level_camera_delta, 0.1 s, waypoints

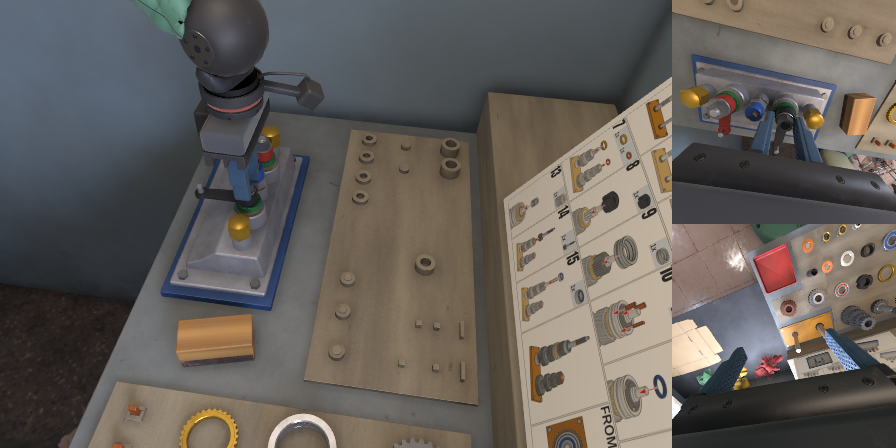R -130 201 -333, 0 100 0, 26 0 97, 110. L -105 475 480, 0 100 0, -17 0 -99, 27. Base. Camera 601, 2 76 65, 100 -2 0

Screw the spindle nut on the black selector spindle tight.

R500500500500500500500 L499500500500430500500 B500500500
